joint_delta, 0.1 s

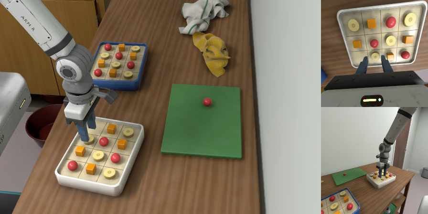R joints 7 17 130 0 33 1, 438 -45 72, -1 0 -100, -14 -99 0, 38. Torso joints 494. Base. Camera 756 -776 840, -12 74 -67, 99 13 -3

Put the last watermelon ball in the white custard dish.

R467497442498561534503 B500500500
